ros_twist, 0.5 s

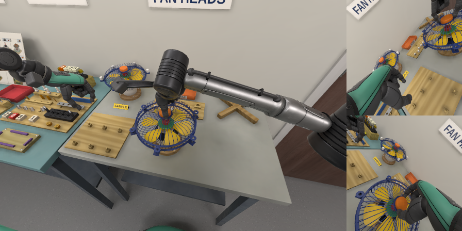R 435 127 185, 2 0 -100, 94 35 2, 20, tips 15 24 125, 16 73 125, 6 45 63, -10 43 56, -22 42 51. L 428 426 172, 0 0 -100, -90 43 0, 21, tips 15 -22 124, 15 -72 125, 6 -43 74, -10 -40 66, -22 -39 59. Base. Head 13 42. Camera 110 19 511, 68 17 -72, 22 -97 -1

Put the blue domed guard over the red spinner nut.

right_twist: {linear: {x: 0.000, y: 0.002, z: -0.004}, angular: {x: -0.01, y: 0.00, z: 0.00}}
right_gripper: {position: 0.005}
right_thumb: {thumb_x: 0.000, thumb_y: 0.000, thumb_z: 0.000}
right_index: {index_x: 0.000, index_y: 0.000, index_z: 0.000}
right_middle: {middle_x: 0.000, middle_y: 0.000, middle_z: 0.000}
right_ring: {ring_x: 0.000, ring_y: 0.000, ring_z: 0.000}
right_little: {little_x: 0.000, little_y: 0.000, little_z: 0.000}
left_twist: {linear: {x: 0.000, y: 0.000, z: 0.000}, angular: {x: 0.00, y: 0.00, z: 0.00}}
left_gripper: {position: 0.021}
left_thumb: {thumb_x: 0.000, thumb_y: 0.000, thumb_z: 0.000}
left_index: {index_x: 0.000, index_y: 0.000, index_z: 0.000}
left_middle: {middle_x: 0.000, middle_y: 0.000, middle_z: 0.000}
left_ring: {ring_x: 0.000, ring_y: 0.000, ring_z: 0.000}
left_little: {little_x: 0.000, little_y: 0.000, little_z: 0.000}
cmd_vel: {linear: {x: 0.000, y: 0.000}, angular: {z: 0.000}}
head: {pan: 0.00, tilt: 0.00}
